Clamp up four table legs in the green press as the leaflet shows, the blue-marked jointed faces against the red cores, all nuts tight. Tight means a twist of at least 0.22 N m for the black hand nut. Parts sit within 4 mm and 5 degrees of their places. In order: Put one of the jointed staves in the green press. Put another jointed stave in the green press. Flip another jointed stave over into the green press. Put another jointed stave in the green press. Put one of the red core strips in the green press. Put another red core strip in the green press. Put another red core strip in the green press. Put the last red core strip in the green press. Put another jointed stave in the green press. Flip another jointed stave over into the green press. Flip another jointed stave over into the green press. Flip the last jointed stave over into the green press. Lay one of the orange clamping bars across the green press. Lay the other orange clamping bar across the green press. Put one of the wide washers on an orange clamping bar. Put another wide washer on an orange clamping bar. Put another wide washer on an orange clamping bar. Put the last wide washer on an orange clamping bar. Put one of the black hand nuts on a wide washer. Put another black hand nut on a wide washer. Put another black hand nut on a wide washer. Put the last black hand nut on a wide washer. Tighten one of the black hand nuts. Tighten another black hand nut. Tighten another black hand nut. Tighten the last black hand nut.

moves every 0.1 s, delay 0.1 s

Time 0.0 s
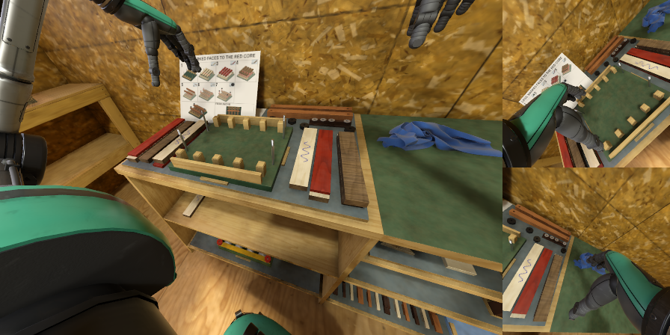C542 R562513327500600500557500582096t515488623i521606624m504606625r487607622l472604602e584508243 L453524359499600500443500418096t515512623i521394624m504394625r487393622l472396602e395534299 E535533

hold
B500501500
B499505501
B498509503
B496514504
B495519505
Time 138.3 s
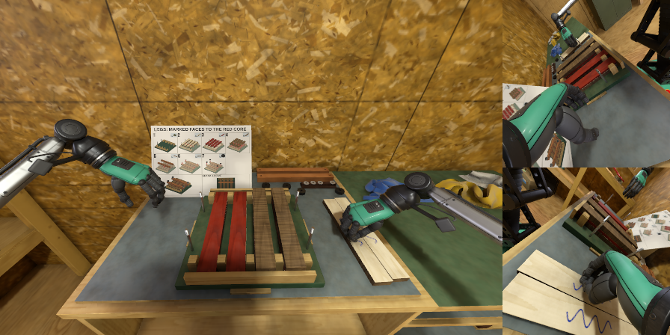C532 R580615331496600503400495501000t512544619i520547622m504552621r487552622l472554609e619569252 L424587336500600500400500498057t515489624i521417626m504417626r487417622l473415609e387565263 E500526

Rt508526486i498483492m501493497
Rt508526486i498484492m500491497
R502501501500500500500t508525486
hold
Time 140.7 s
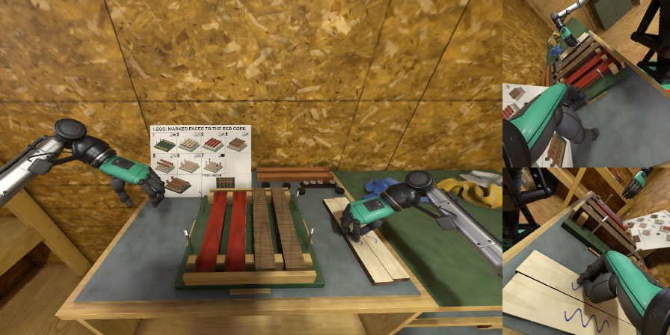C532 R580614331495600503400495501000t512546617i525546624m503553625r487556623l472557610e610582252 L423586336500600500400500498057t515489624i521417626m504417626r487417622l473415609e387565262 E500526

R502490482t500470502i500528501m501522499r501517499l502520498
R503495478500499500500t501485501i499518498m501510498r501511499l502512498
R503499476t502495501i498510497l500507498
R503501476i498506497
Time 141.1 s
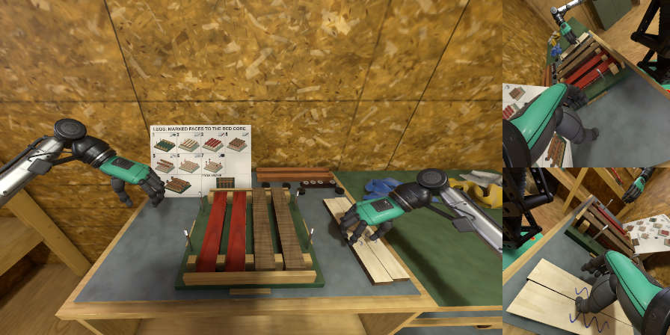C532 R580610325495600503400495501059t512508622i525580629m503585626r488583622l473585610e614581247 L423586336500600500400500498057t515489624i521417626m504417626r487417622l473415609e387565263 E500526

R503501476499500500500t501500501i498503497
R503501475t501500501i499501498
R503501475499499500500
R503501475t501501500
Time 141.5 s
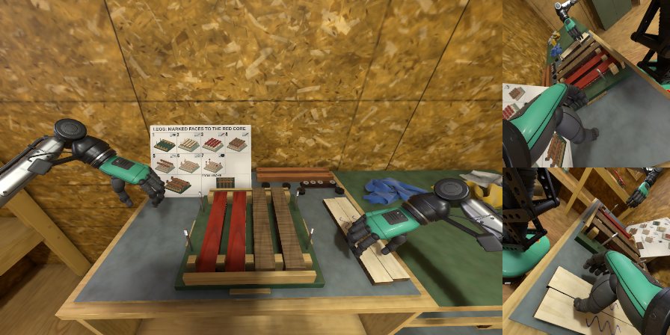C532 R582610315496600503400496501064t514507624i522586626m503586625r488586622l472588609e618579237 L423586336500600500400500498057t515489624i521417626m504417626r487417622l473415609e386565262 E500526

R503501476t501501501i499500500m501499500
R504501475
R503501477
R502501480499499500500
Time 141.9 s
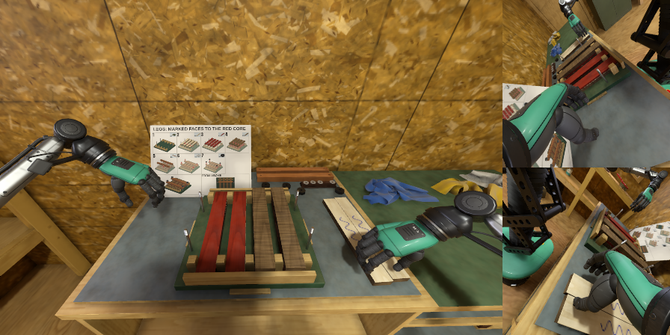C532 R583611304496600503400496500063t515508625i521586626m504585625r488586622l472588609e620578225 L423586336500600500400500498057t515489624i521417626m504417626r487417622l473415609e386565262 E500526

R502501486
hold
hold
R500500500
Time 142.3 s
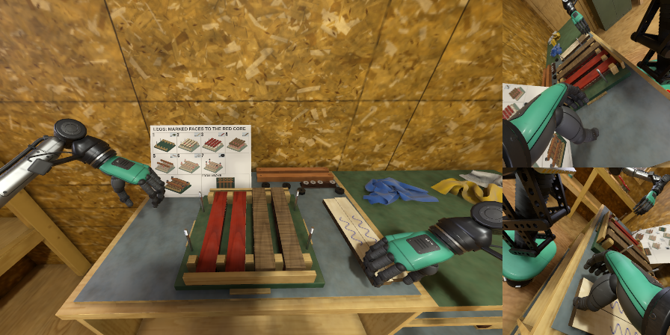C532 R584611299496600502400496499062t515508625i521586626m504585625r488586622l472588609e619579222 L423586336500600500400500498057t515489624i521417626m504417626r487417622l473415609e387565263 E500526

hold
hold
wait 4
R500508500
R500517500
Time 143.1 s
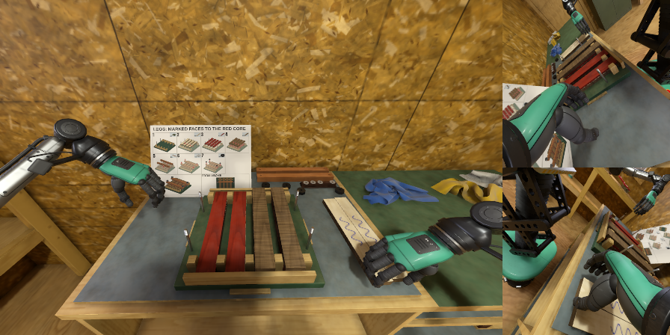C532 R584611299496600502400496499062t515508625i521586626m504585625r488586622l472588609e619579222 L423586336500600500400500498057t515489624i521417626m504417626r487417622l473415609e386565262 E500526

R500521501
R499518503
R499511507
R499504511
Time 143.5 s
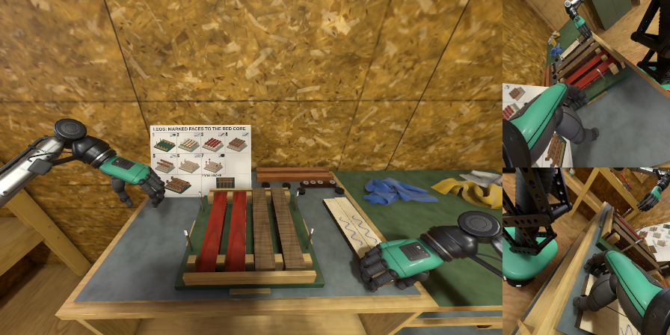C532 R584619300496600502400496499063t516508625i521586626m504585625r488586622l472588609e618581222 L423586336500600500400500498057t515489624i521417626m504417626r487417622l473415609e386565263 E500526

R499502513
R499502514t497501500
R496502512t496501499
R492502508t495502499
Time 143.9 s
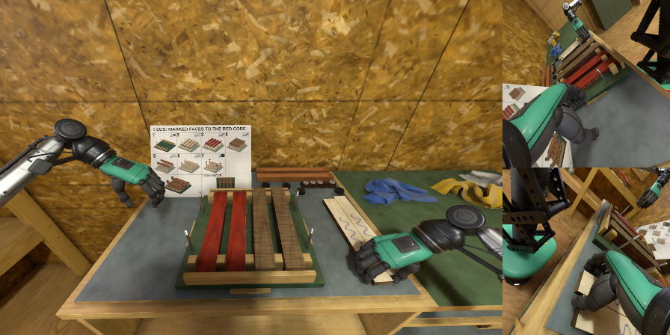C532 R583619305496600501400496499063t518507625i521586626m504585625r488586622l472588609e618581226 L423586336500600500400500498057t515489624i521417626m504417626r487417622l473415609e387565263 E500526

R487501503t494502499
R484501500t495503500
R483501500t496504500
R483501499t498505500
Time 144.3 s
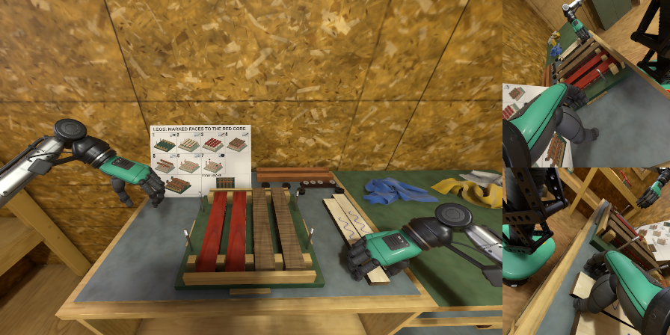C532 R578619306497600502400497499065t514505624i521586626m504585625r488586622l472588609e618581229 L423586336500600500400500498057t515489624i521417626m504417626r487417622l473415609e386565263 E500526

R483501499
R483500499t500506501
R486496499t501506501
R491491501t502506501
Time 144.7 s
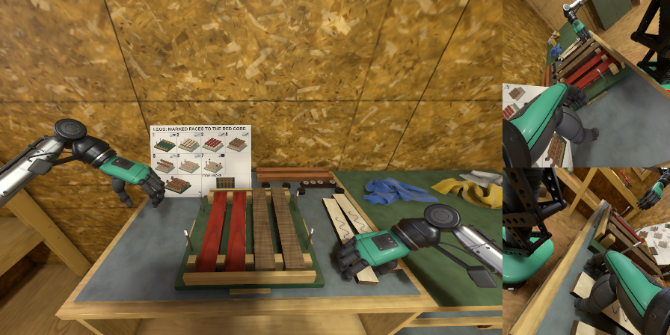C532 R571619306496600502400496499061t512509624i521586626m504585625r488586622l472588609e617583230 L423586336500600500400500498057t515489624i521417626m504417626r487417622l473415609e386565263 E500526

R498485509500501500500t502503500
R505483519500502500500t502500500
R509486529500504500500t501498500
R509491536500505500500t501497500
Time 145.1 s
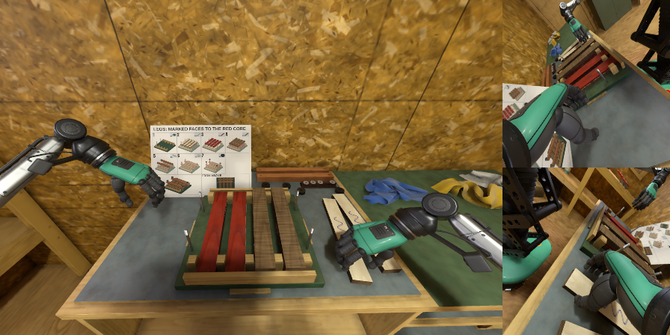C532 R572613311496600502400496501059t514512625i521586626m504585625r488586622l472588609e617582234 L423586336500600500400500498057t515489624i521417626m504417626r487417622l473415609e387565263 E500526

R509493539500505500500
R509493538501505500500t500498500
R507494530501504500500
R505496520501503500500
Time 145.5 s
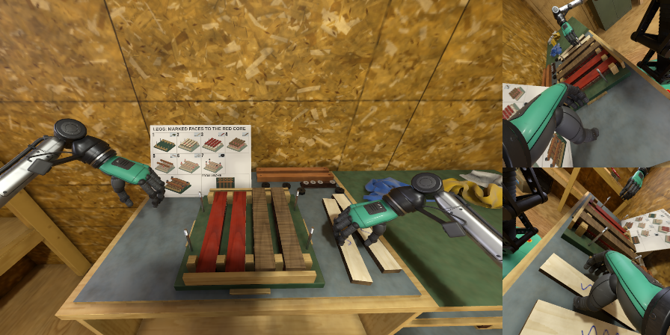C532 R576610328496600502400496508062t515509625i521586626m504585625r488586622l472588609e612582249 L423586336500600500400500498057t515489624i521417626m504417626r487417622l473415609e386565262 E500526

R502498510
hold
R500500500
hold
hold
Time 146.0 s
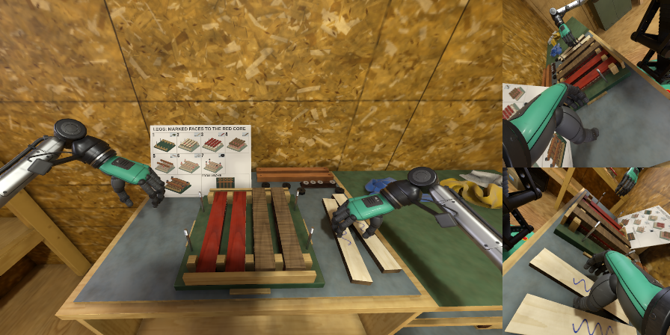C532 R576610330496600502401496510062t515508625i521586626m504585625r488586622l472588609e611582251 L423586336500600500400500498057t515489624i521417626m504417626r487417622l473415609e386565263 E500526

R498498504500501500500t500499500i500501500r500497500l500497500
R496497508500502500500t501510500i500495500m500497500
R495497509500502500500t500501500i500499500m500498500r500498500
R496497507500502500500t500505500i500497500m500498500
R498498504t500498500
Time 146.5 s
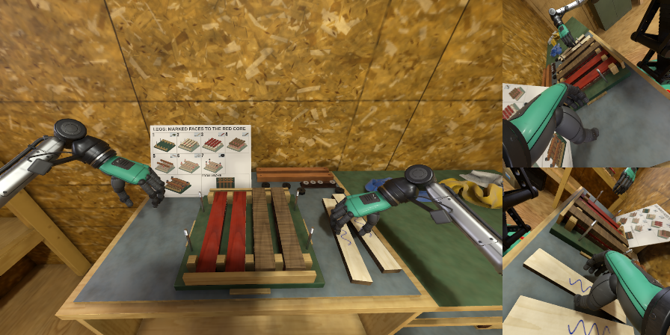C532 R575609333496600502401496512055t515513625i521583626m504583625r488583622l472585609e610583253 L423586336500600500400500498057t515489624i521417626m504417626r487417622l473415609e386565262 E500526

hold
hold
hold
hold
R500507500
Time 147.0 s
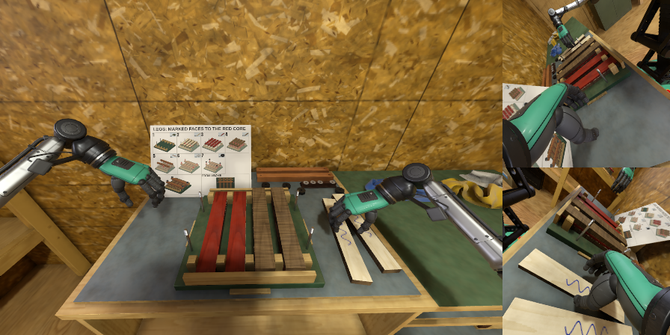C532 R574609334496600502401496513056t515512625i521582626m504583625r488583622l472585609e609583254 L423586336500600500400500498057t515489624i521417626m504417626r487417622l473415609e386565262 E500526

R501515500
R500520499
R500520499
R499517499
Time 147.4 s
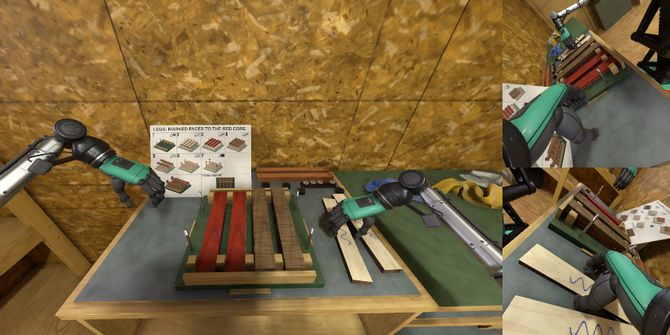C532 R574615334496600502401496513056t515512625i521582626m504583625r488583622l472585609e609584253 L423586336500600500400500498057t515489624i521417626m504417626r487417622l473415609e386565262 E500526

R499511500
R500506500
hold
hold
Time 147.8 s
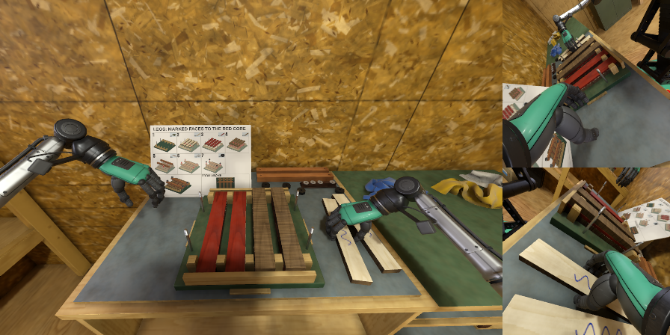C532 R574619334496600502401496513056t515512625i521582626m504583625r488583622l472585609e608585252 L423586336500600500400500498057t515489624i521417626m504417626r487417622l473415609e387565263 E500526

Rt500502500i500498500m500497500r500497500l500496500 Lt500502500i500498500m500498500r500498500l500498500
Rt500504500i500496500m500495500r500495500l500494500
Ri500495500m500495500r500495500l500494500
Rt500504500i500495500m500495500r500495500l500494500
Rt500504500i500494500m499500500r500495500l500494500
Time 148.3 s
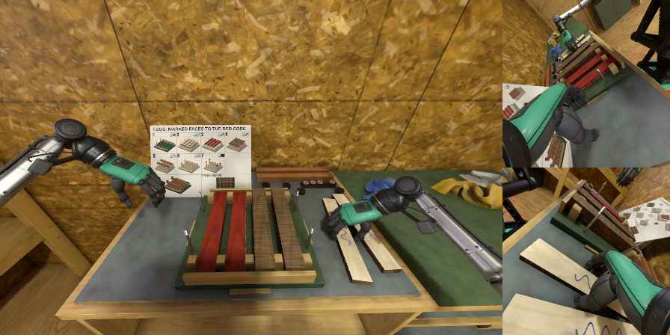C532 R575619334496600502401496513051t515513625i521579626m504579625r488579622l472579609e608585252 L423586336500600500400500498060t515491624i521416626m504416626r487415622l472413609e386565263 E500526

Rt500504500i500494500m500501500r500495500l500494500
Rt500505500i500499500m500502500r500495500l500495500
Rt501516497i500492498m500494499r500498499l500499500
Rt502533492i499483496m500490498r500496499
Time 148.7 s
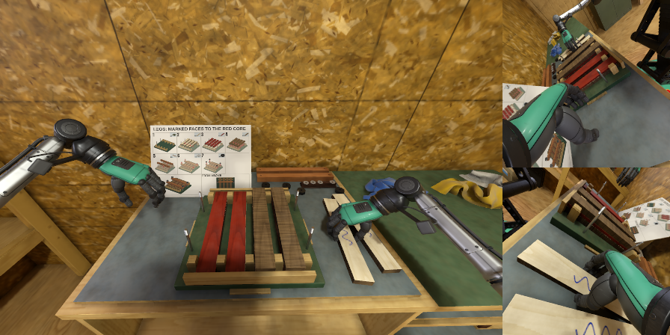C532 R575619334496600502401496513047t515514625i521574626m504578626r488574622l472571609e608585252 L423586336500600500400500498060t515491624i521416626m504416626r487415622l472413609e387565263 E500526

Rt504544484i499477493m500487496r500494498
R499498500i499476493m500490497 L501499500500500499500
R500490500t504544484i499474492m500487497l500497500 L505496500500500495500
R500478500t504543484 L510491501500500491500
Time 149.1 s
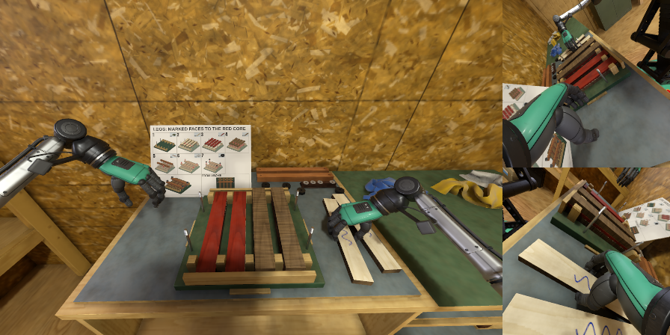C532 R574619334496600502401496513042t515518624i521574625m504575625r488575621l472572609e608585252 L424586336500600500400500498060t515491624i521416626m504416626r487415622l472413609e386565262 E500526

R501461500i500473492 L516486500500500486500
R500449500m501487496 L520483500500500482500
R496443500500500503500 L522482499500500480500
R490444499500499507500 L522482500500500480500
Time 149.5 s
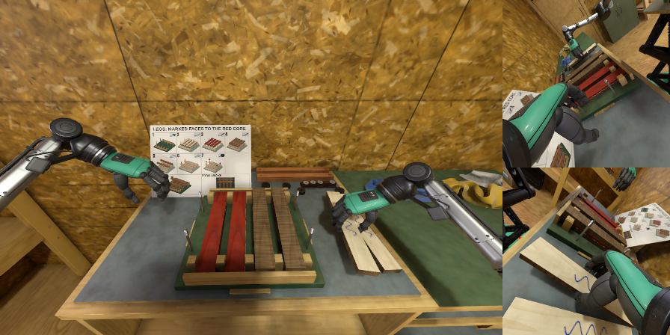C532 R574605334496600502401495513041t516518625i521574625m503574625r488574621l472569609e610582254 L430581336518598500402518498060t515491624i521416626m504416626r487415622l472413609e387567263 E500526

R482449498501499512500 L522482500500501481500
R476455497501499516500 L522482500501501481500
R471464496501498519500 L523483499501500480500
R470471496501498520500 L523483499500500480500
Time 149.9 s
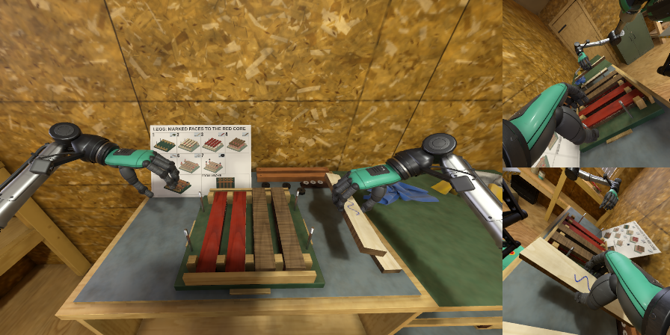C532 R567584333481598503403480511041t516518625i521574625m504574625r488574621l472569609e608579259 L440574337544590500410544498061t515491624i521416626m504415626r487415622l472413609e390571263 E500526

R470476496501498520500 L523483500500500480500
R470478496501499520500 L523483501500500480500e509514500
R470480496501499520500t501543484 L523483500500500480500
R470480496501498520500 L523483499500500481500
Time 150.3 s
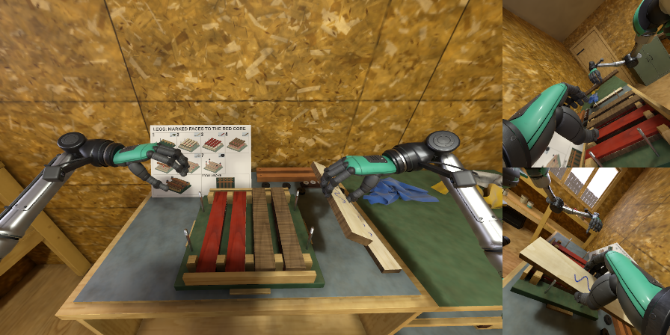C532 R554573332454589504412454508041t517517625i521574625m504574625r488574621l472569609e603584261 L451566337568574501426568498061t515491624i521416626m504415626r487415622l472413609e394578263 E500526

R469480496501498520500 L523483499501500481500
R469480496501498520500 L523484500501500480500
R469480496502499520500 L524484500500500480500
R469480496502499521500 L524484500500500480500
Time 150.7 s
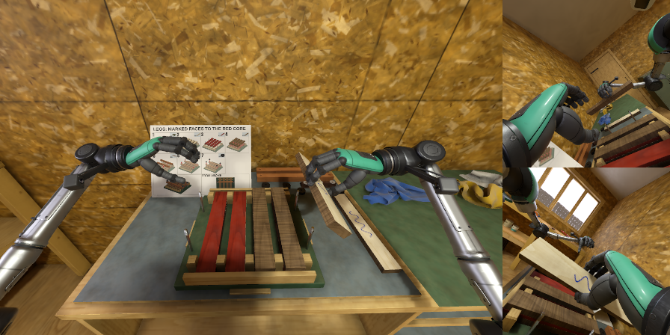C532 R540565330431572503428431505041t516517625i521574625m504574625r488574621l472569609e596591261 L461558337585553501447585499061t515491624i521416626m504415626r487415622l472413609e400585264 E500526

R469480496501498521500 L524484500500500480500
R469481496501498520500 L524485500500501480500
R469480496501498520500e472515498 L525484500501500480500
R468481496501498520500 L525484500501500481500
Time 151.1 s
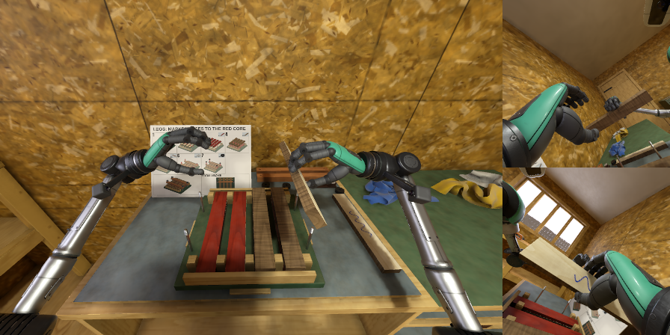C532 R527556329413550503450413502041t516517625i521574625m504574625r488574621l472569609e585599261 L471551337596527501473596499061t515491624i521416626m504415626r487415622l472413609e410593264 E500526

R468480496502498520500 L525484499501500481500
R468480495502499520500e469512497 L523486499500500482500e540516501
R468481496501499520500e478508496 L518488500500500486500e535513500
R469482496501498520500e484505497 L512492500500500490500
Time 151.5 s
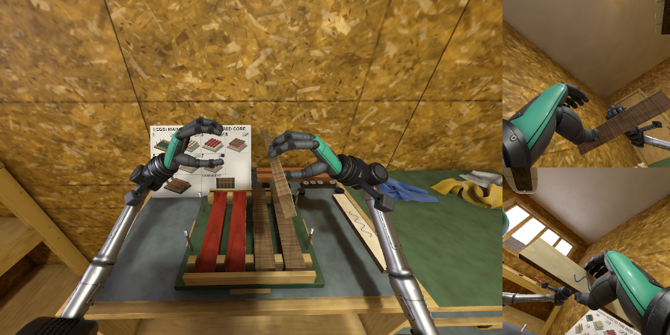C532 R513547327403524501476403500041t516517625i521574625m504574625r488574621l472569609e572604261 L482544337600501501499600500061t515491624i521416626m504415626r487415622l472413609e424600265 E500526

R475485497501498516500e489503499 L506496500
R483490498501499511500e494502500
R491495499t500543483e498501500
R497498499500500502500
